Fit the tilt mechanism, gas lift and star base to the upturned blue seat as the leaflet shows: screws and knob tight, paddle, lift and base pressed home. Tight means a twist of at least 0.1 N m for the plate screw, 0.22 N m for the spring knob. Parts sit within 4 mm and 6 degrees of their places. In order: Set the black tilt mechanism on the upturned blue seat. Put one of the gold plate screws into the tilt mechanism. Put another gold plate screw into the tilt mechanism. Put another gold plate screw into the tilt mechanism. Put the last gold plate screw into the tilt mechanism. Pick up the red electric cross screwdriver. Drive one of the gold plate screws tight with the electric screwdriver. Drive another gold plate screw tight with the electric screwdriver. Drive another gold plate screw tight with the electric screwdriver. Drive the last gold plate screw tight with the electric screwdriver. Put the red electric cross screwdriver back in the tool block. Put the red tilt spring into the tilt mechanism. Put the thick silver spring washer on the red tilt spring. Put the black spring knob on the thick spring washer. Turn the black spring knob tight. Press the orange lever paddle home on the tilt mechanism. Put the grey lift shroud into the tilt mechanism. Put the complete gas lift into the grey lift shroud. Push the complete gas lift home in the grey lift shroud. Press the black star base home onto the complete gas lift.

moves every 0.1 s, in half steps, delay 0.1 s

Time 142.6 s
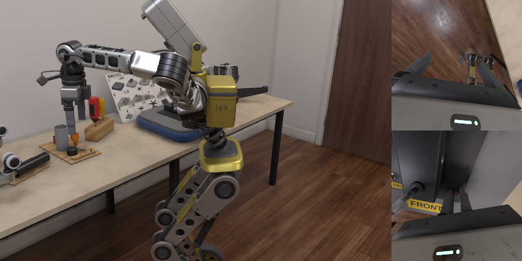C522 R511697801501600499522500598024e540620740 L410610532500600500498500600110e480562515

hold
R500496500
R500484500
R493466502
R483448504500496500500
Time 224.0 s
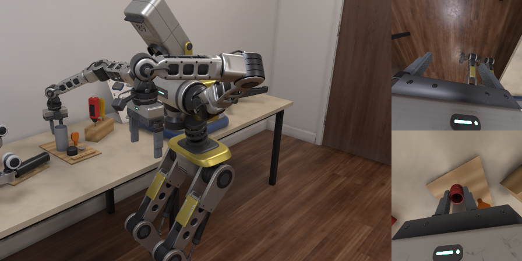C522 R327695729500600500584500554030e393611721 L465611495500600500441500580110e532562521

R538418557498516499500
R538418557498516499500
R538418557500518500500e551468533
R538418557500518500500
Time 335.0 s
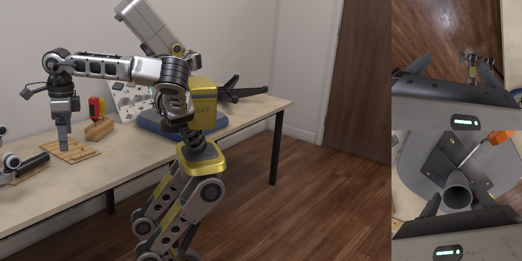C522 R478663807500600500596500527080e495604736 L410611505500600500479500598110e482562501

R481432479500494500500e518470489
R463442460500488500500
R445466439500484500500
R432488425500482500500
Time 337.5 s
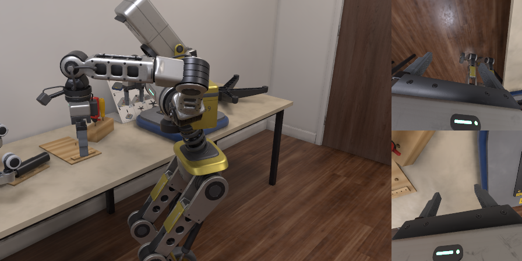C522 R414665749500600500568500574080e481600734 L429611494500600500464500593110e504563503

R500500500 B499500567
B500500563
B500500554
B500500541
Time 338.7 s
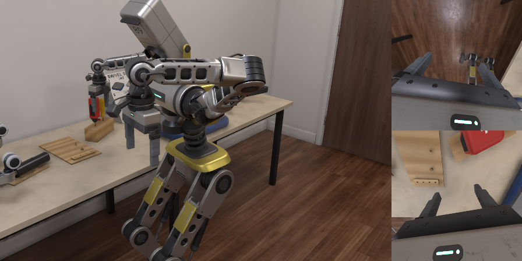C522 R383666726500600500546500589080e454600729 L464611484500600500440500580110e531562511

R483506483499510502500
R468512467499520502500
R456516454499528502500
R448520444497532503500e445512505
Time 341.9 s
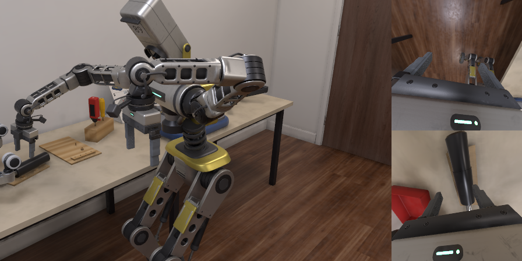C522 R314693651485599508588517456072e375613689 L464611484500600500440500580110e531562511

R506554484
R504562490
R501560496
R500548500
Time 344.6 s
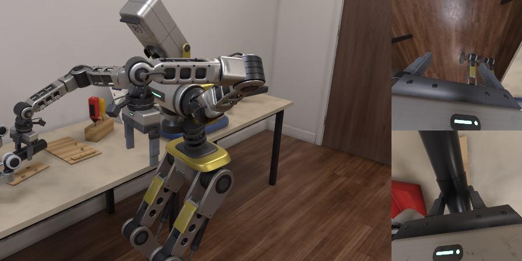C522 R317687642484599507591517461051e374611687 L464611484500600500440500580110e531562511

R510400458500490500500
R508400457500490500500
R508398457499490502500
R510400458499492502500
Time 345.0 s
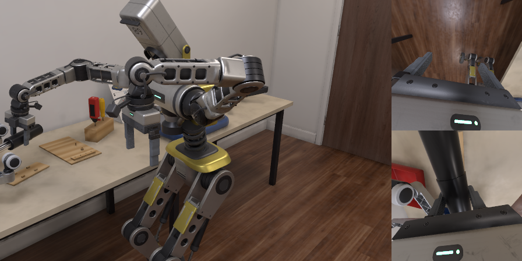C522 R319666633484599506593517468051e373605685 L464611484500600500440500580110e531563511

R510406461500492500500
R510414464500492500500
R507434474500494500500
R504458483500496500500
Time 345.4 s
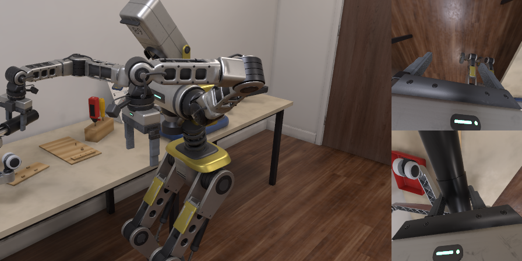C522 R321649625484599505595517473051e372600681 L464611484500600500440500580110e531563511

R501478493
hold
hold
hold
B497500495
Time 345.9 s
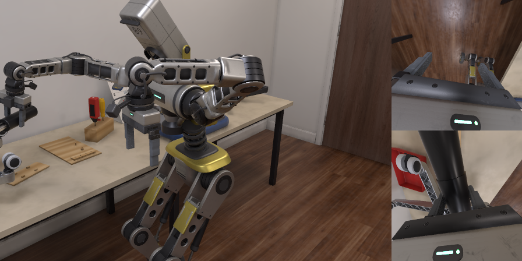C522 R321647625484599505595517474051e372599681 L464611484500600500440500580110e531563511

B489500481
B480501464
R503492505 L502498504 B474501455
B476501458
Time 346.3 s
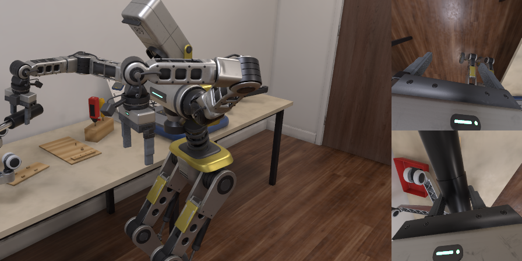C522 R327647640484599506593517467051e384599695 L459611490500600500447500585110e526563511

B484500473
B493500491
R501494493 L501502496 B493500506
R501494496 B485500517
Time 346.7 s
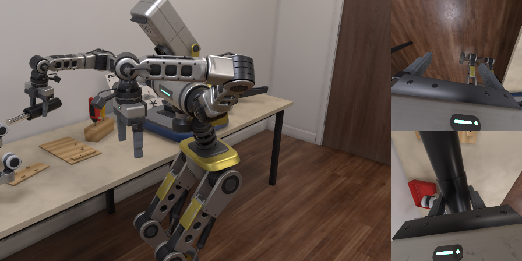C522 R334647654484599507590517461051e392599702 L455611495500600500452500588110e526563513

B474500525
R504490498 L507498501 B465499532
B456498539
B449498546
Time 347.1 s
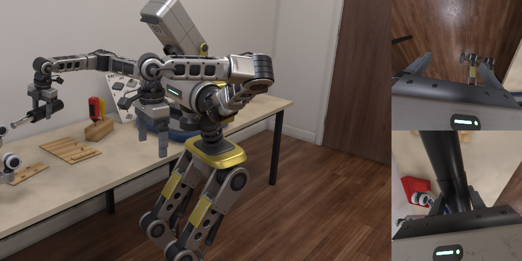C522 R342647646484599506593517469051e397599699 L477611498500600500445500584110e550563524

L504498501 B443498551
B438497555
B435496559
L503498503 B433496561
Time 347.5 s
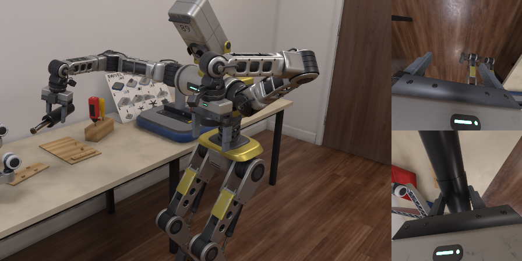C522 R363647635483599503597517484051e409599696 L520611511500600500432500574110e588563549

B433496561
B434496560
B436496558
R500494500 B439497555
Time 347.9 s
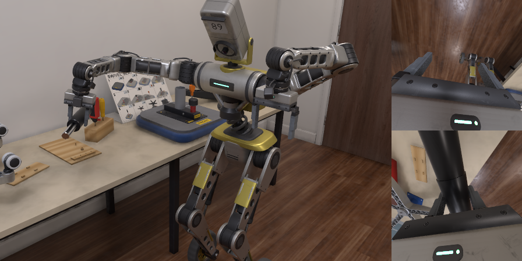C522 R388647627483599500599517503051e421599696 L565611535500600500420500560110e625563584

B445498550
B451498545
L498500499 B458498538
B466499531
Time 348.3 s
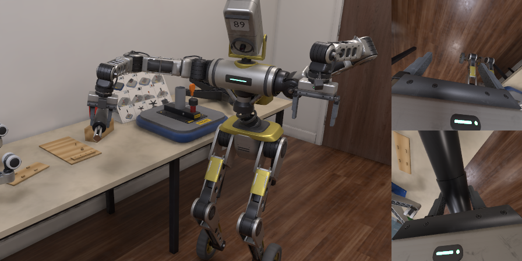C522 R409647624483599497597517517051e431599697 L598611559500600500412500547110e649563615

L498500499 B475499523
R500494500 B485500514
R499496502 B494500505
R499496502 L498500499 B495500495
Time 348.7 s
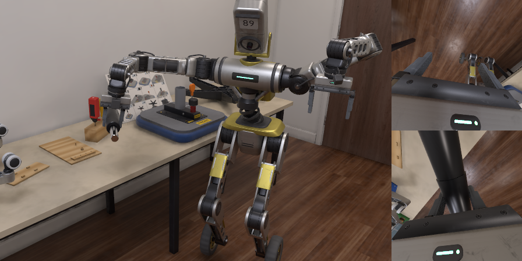C522 R417647624483599496596517523051e434599698 L610611571500600500409500542110e655563626

B489500484
R502492504 B480501473
R502490507 L502498504 B472501464
B464501454
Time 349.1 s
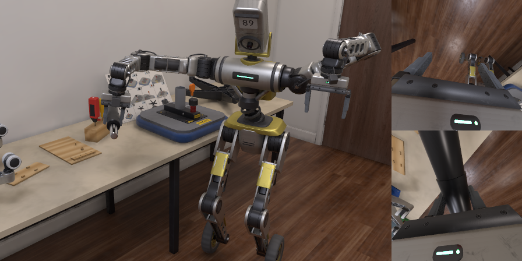C522 R415647638483599497597517517051e438599715 L604611573500600500412500547110e653563626

L499500502 B458502445
B453503438
R502492501 B448503433
R502492501 B444504428
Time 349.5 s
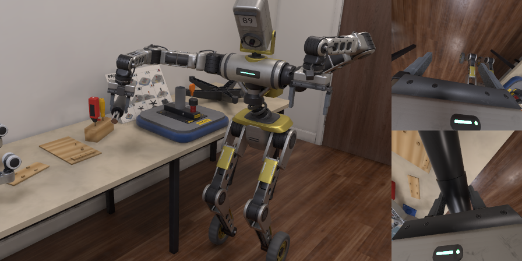C522 R416647682483599500599517500051e453599755 L591611584500600500421500562110e648563628

L502498501 B442504424
B442504422
R503492500 B442504422
B442505423
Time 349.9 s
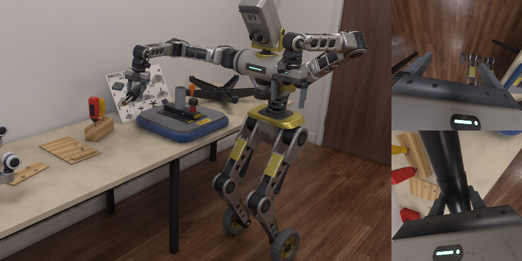C522 R430647739484599504596517477051e483599802 L577611603500600500438500578110e642562632

B444504426
B447504431
B452503437
R501494496 B458502444
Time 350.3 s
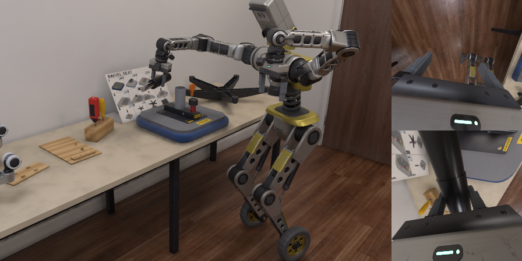C522 R455647788485599507589517457051e520599837 L568611623500600500457500590110e639562637

B464502452
L501502498 B471501461
L503502497 B478501471
R500494497 B486500481
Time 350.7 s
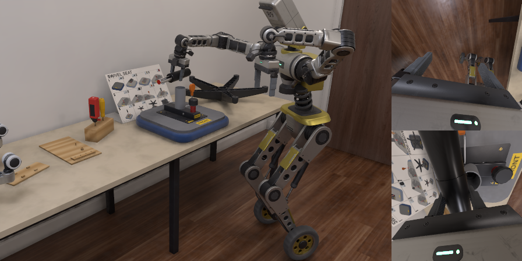C522 R476647815486599509582517445051e544599853 L565611636500600500469500595110e637563640

R498494496
L503500497
R498494496
hold
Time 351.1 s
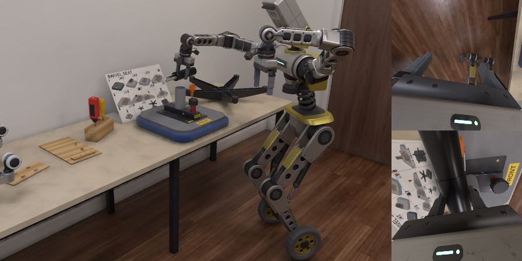C522 R479647819486599510580517443051e546599854 L565611638500600500472500596110e637563640

hold
hold
hold
R501490498503496500500
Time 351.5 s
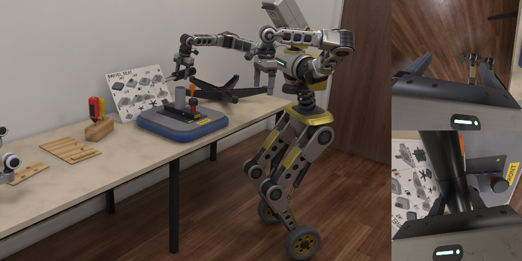C522 R479647819486599510580517443051e546599854 L565611638500600500472500596110e637563640

R503488500507490498500
R501484498511482496500
R501482498515474495500
R503478500518470494500
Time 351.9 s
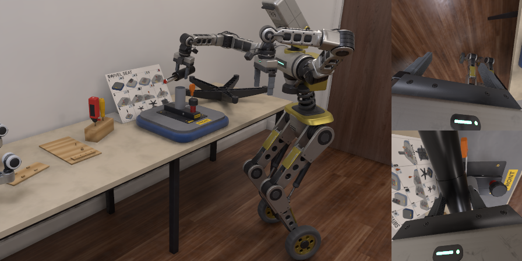C522 R479646819487598516588519456051e544598852 L565611638500600500472500596110e637563640

R502478501520470496500
R500478500520470496500
R501478498519470493500
R501478498518470494500
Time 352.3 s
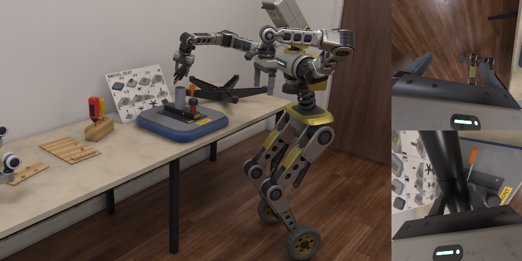C522 R479642819486595527596519481051e543596849 L565611638500600500472500596110e637563640

R500478500520470496500
R500478497520468496500
R500476497520468496500
R500476500520470499500
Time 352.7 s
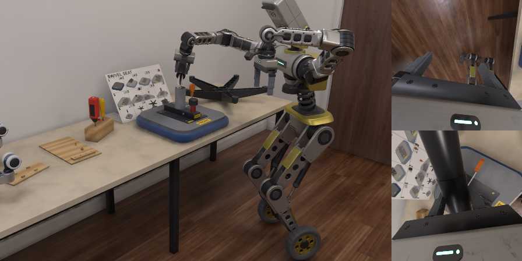C522 R479639819482591537598517508051e542594847 L565611638500600500472500596110e637563640

R498478499520470501500
R497478497519470503500
R497478497519470503500
R498476499519470506500
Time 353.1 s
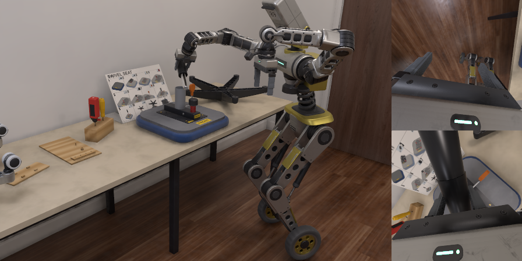C522 R478635819471584545593515533051e542593848 L565611638500600500472500596110e637563640

R497476497518470507500
R495476496516470509500e512490513
R497478495518470510500e514490515
R498478496518468510500e514492515
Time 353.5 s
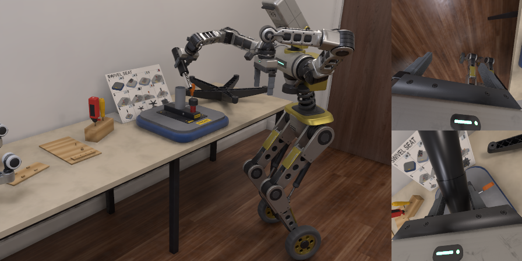C522 R477631818455576547582515556051e545591850 L565611638500600500472500596110e637563640

R497476495518468510500
R497476495516470512500
R497476495516470512500
R495476493515470513500
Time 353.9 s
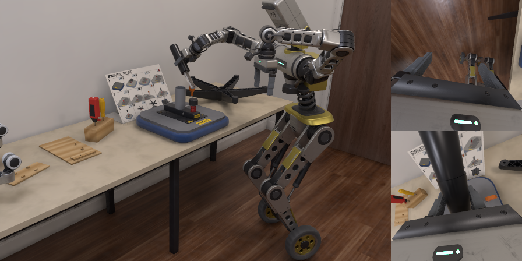C522 R476627817438565543564512576051e548591855 L565611638500600500472500596110e637563640

R497476492514470515500
R497476492511470515500
R497476492511468515500
R497476492511468518500
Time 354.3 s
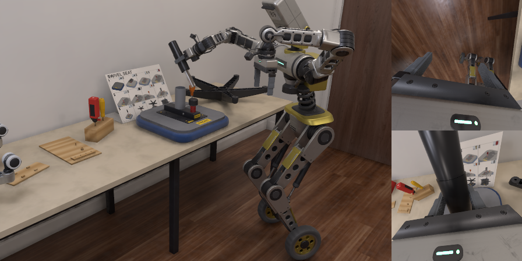C522 R474623816422554532543510590051e553593861 L565611638500600500472500596110e637563640

R498476490508470518500
R498476490507470519500
R499474489506468521500
R501476490504468520500
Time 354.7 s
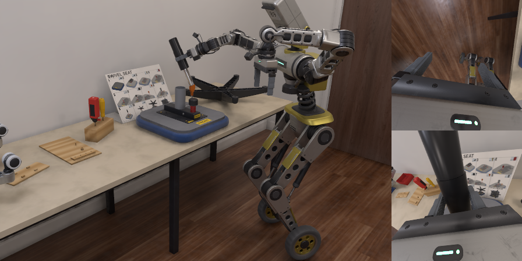C522 R473619813410541514519509598051e561598867 L565611638500600500472500596110e637563640

R501474490504470520500
R501476490504470522500
R499476489504468522500
R501476490504468520500
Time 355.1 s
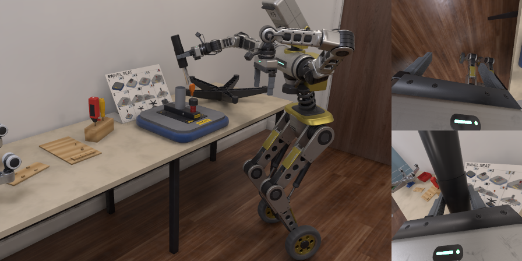C522 R473615811404526492494507600051e569603873 L565611638500600500472500596110e637563640

R502476489504470520500
R504482490501474517500
R504488490501480514500
R502490491499484510500
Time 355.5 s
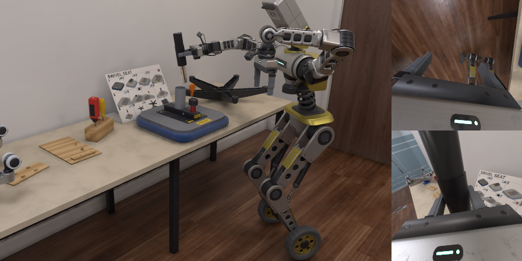C522 R473612809405514474474502596051e575606876 L565611638500600500472500596110e637563640

R501492493500490506500
R501494498500496503500
hold
hold
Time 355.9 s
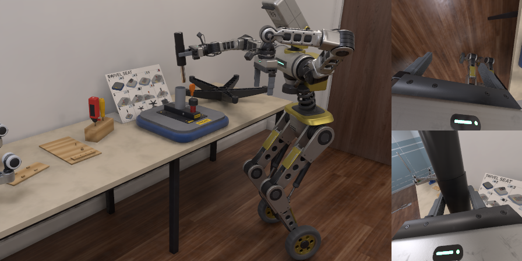C522 R473611808406512469469502595051e576606876 L565611638500600500472500596110e637563640

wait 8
Re500500500
Re500500500
Re500500500
Re500500500
Re500500500
Re500500500
Re500500500
Re500500500
R501494498e500500500
Re500500500
Re498540499
Re498558496
Re498572496
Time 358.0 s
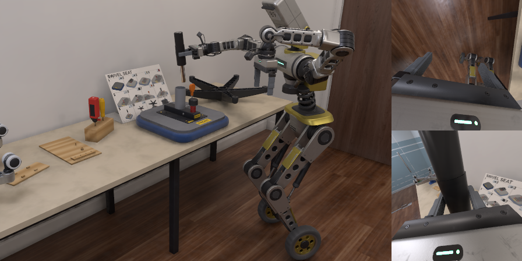C522 R473611807406513468468501595051e575606876 L565611638500600500472500596110e637562640

Re504604493
Re508620491
Re515638486
Re520654480
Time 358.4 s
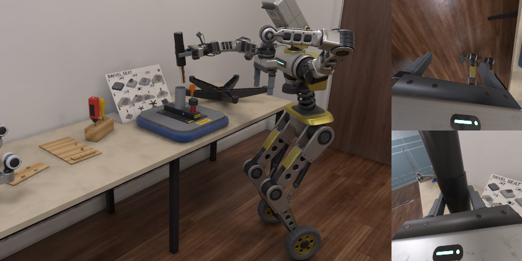C522 R473611799408513463463499593051e571612874 L565611638500600500472500596110e637563640

Re525658474
R504504575492510503500e538642477
R504504562492494512500e549594492
R504504532493482518500e544544504
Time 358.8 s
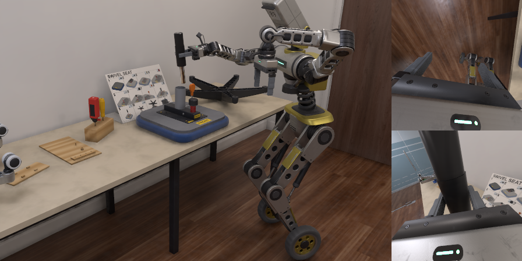C522 R474612805408509461461501592051e575632871 L565611638500600500472500596110e637563640

R504502498494482516500e521514503
R503498487498488511500
hold
hold
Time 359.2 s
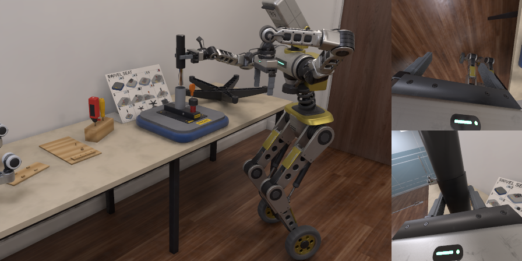C522 R474614805412501453453500588051e578634872 L565611638500600500472500596110e637563640

hold
hold
hold
hold
R501492498
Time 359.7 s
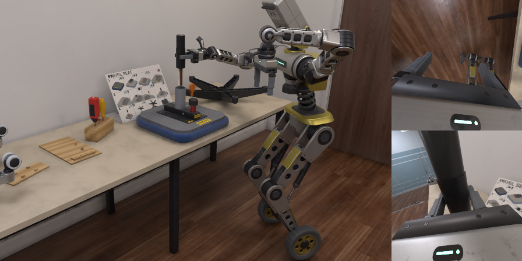C522 R474614805412501453453500588051e578634872 L565611638500600500472500596110e637563640

hold
hold
R503496500
hold
hold
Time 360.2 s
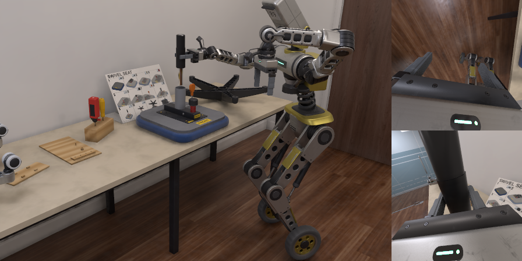C522 R474614805412501453453500588051e578634872 L565611638500600500472500596110e637563640

R501504498
R501514498
R501534498
R500548497
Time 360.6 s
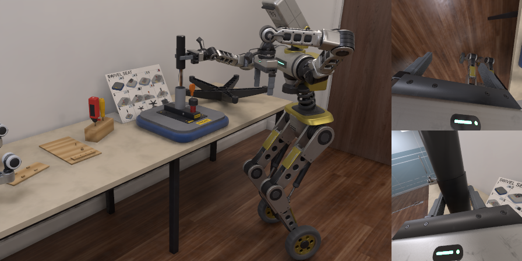C522 R474616805412501453453500588051e579637871 L565611638500600500472500596110e637563640

R500558497
R500558497
R501562498e517542480
R501558498e517542478
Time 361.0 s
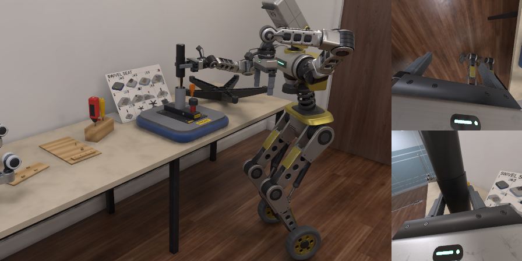C522 R474630804412501453453500588051e583646867 L565611638500600500472500596110e637563640

R500546497e513532482
R500532497e508520488
R501522498
R503516500
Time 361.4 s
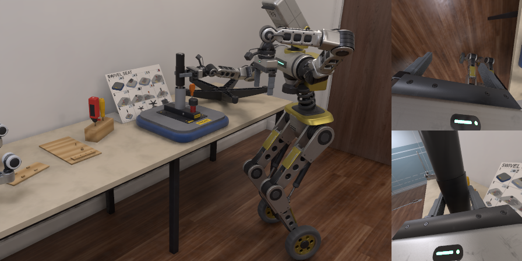C522 R474640804412501453453500588051e585651864 L565611638500600500472500596110e637563640

R501514498
R500510500
hold
hold
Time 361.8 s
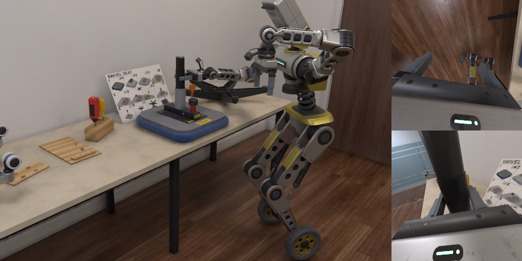C522 R474644804412501453453500588051e586652863 L565611638500600500472500596110e637563640

hold
R501506498
R501518498
R501522498
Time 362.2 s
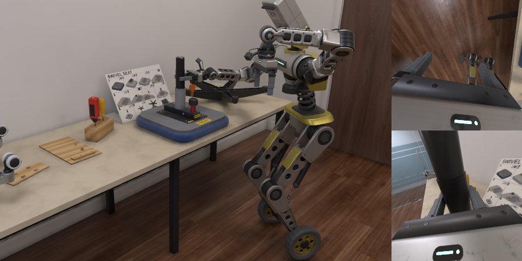C522 R474645804412501453453500588051e586653863 L565611638500600500472500596110e637563640

R500516500
R500520500
R500528500
R498538499500500497500
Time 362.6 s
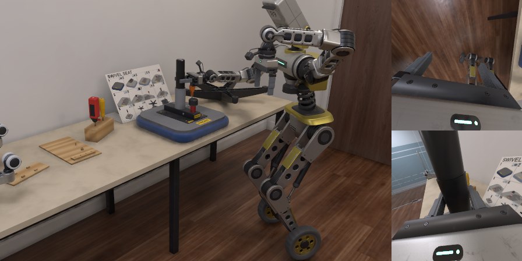C522 R474647804412499452452500588051e586653863 L565611638500600500472500596110e637563640

R498544499
R497548500
R497550500
hold
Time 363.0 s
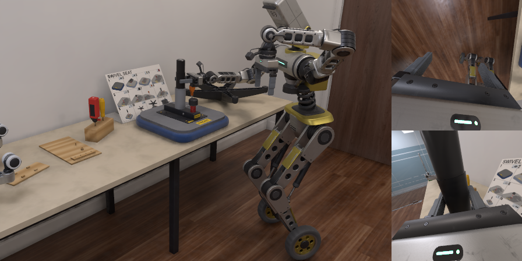C522 R474647804412496452452500588051e586654862 L566611638500600500472500596110e637563640

hold
R497546500
R497542500
R497532500
R497520500
R498508499
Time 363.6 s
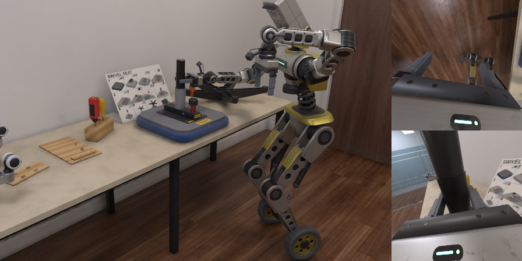C522 R474647804412496452452500588051e587654862 L566611638500600500472500596110e637563640

R498498499
R498492499
R497488500
hold
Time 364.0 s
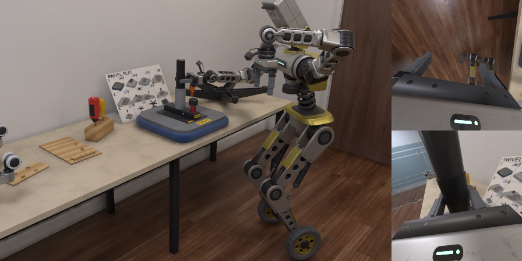C522 R474647804412500452452500588051e586653863 L565611638500600500472500596110e637563640

R498486499
hold
hold
R497488497500500500529
hold
